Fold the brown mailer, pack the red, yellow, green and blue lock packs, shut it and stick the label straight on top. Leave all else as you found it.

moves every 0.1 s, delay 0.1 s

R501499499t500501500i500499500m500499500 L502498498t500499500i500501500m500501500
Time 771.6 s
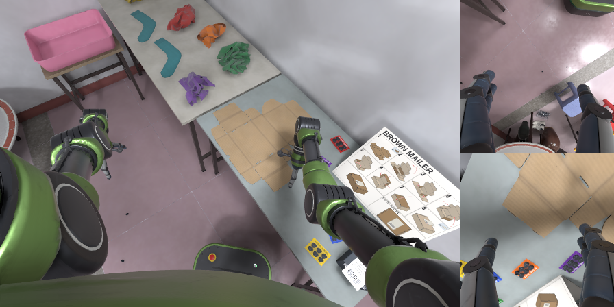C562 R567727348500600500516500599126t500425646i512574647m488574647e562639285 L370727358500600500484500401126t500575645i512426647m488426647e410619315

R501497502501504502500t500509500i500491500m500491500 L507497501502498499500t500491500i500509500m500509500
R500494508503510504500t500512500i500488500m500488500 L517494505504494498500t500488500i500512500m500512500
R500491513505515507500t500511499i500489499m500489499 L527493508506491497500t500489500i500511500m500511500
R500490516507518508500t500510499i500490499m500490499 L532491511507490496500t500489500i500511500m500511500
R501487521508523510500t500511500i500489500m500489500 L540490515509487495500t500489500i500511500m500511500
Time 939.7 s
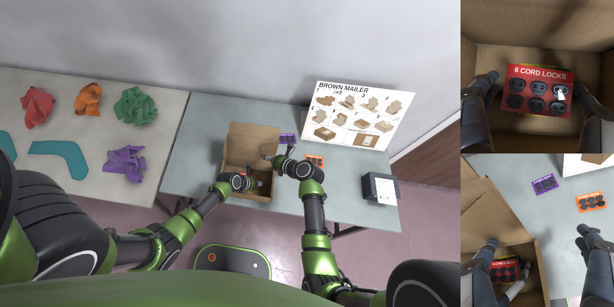C562 R552713354510584553596505473125t500427645i512570647m488570646e556654235 L518745343504590543598504482121t500570646i512432647m488431646e453654262

R512503478498496503500
R521506466496493505500t500500501
R528510462495490507500t500502501 Lt500497500m500506502
R530505464493491506500
R529496465492492502500
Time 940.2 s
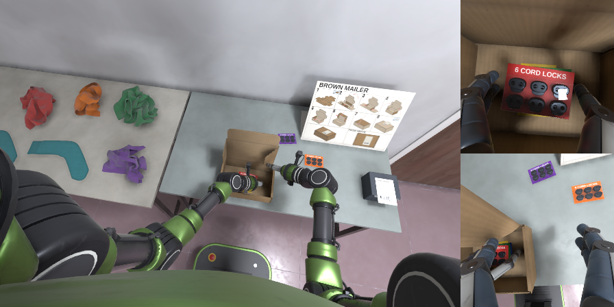C562 R559715343500586550598510482125t500427645i512570647m488570646e555654230 L518745343504590543598504482121t500570645i512432647m488431646e453654262

R522490472492495499500t500501500 Lt500496501
R512492482 Lm500507503
Lt500496502
hold
Lm500508502
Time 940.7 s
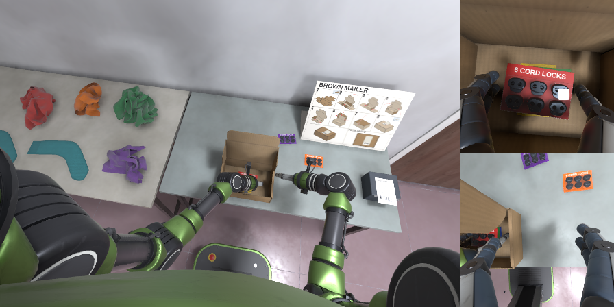C562 R566713333497590543599509486124t500429645i512570647m488570646e553654228 L519745343504590543598504482121t500569645i512432647m488431647e453654262

hold
Lt500496502
hold
R500500502
R500501503 Lm500508503
hold
Lt500495502
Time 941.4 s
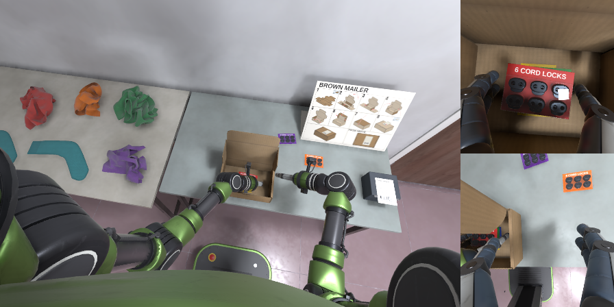C562 R566713334498590543599509486124t500429645i512570647m488570646e553654228 L518745343504590543598504482121t500570645i512432647m488431646e453654262

Lm500509503
hold
Lm500509502
Rt500504500i500496500m500495500 L497508497t500497502i500498500m500507503
R500500501t500512500i500489500m500488500 L498489497
Rt500512500i500489500m500488500 L499465497499499501500t500498501
Rt500511500i500489500m500488500 L500442499m500504501
R497497499501498498500t500511500i500489500m500488500 L498432496500499499500t500503499m500496498
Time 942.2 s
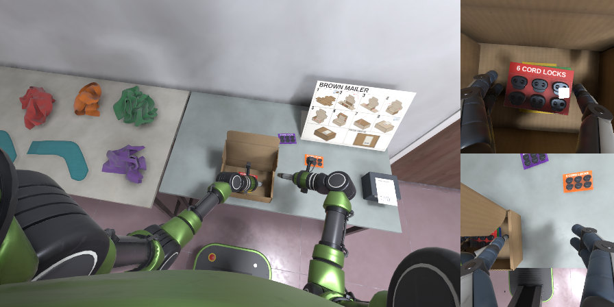C562 R566713333498590543599509486104t500439646i512561647m488560647e553654227 L518742341504591542598504482117t500568647i512430646m488437649e451654259

R484488500503490491500t500512500i500489500m500488500 L490436484500500496500m500493497
R470478504505482482500t500511500i500489500m500490500 L482444471500502493500t500503499
R459471507507475475500t500504500i500496500m500495500 L474450462499504491500m500496499
R455468508507473473500t500504500i500496500m500497500 L470455460499505489500
R455468507507472472500t500502500i500499500 L466465467499505489500
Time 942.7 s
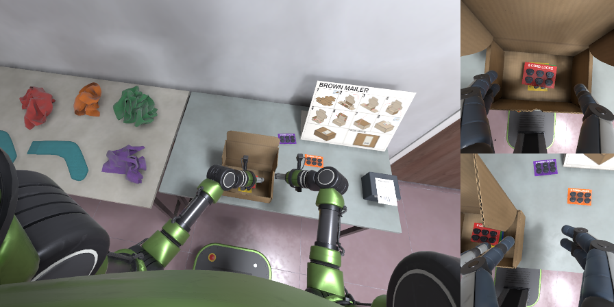C562 R558707335505588548600492504074t500454646i512546647m488545647e554654225 L514716334510590542598498481123t500571646i512430646m488431647e441654245

R456468507507472473500t500508500i500495500m500494500 L462479478499504490500
R457468508508472473500t500502500i500499500m500498500 L457498497499504491500
R457468508508472473500t500499500i500498500m500501500 L453515513499504491500
R457468509508472473500m500502500 L450526525500503492500
R457469508507473473500 L448531530500503492500
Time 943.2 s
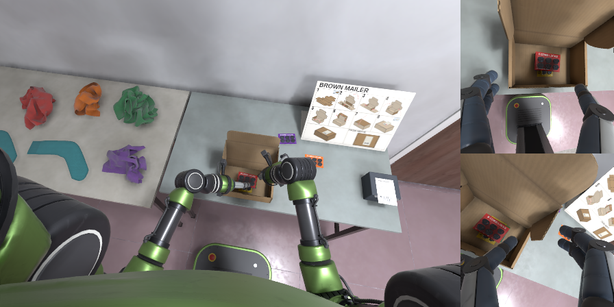C562 R540693339517577562578451539067t500458646i512543647m488541647e558654227 L498709328527588539595483474124t500571646i512430646m488430647e440651230

R457469508507473472500 L447533531500503493500
R457468508507473472500 L448535530499503493500
R457468508507472472500 L456537525499502494500
R459470506507474474500 L467539519499502496500
R471479504505482482500 L481535510
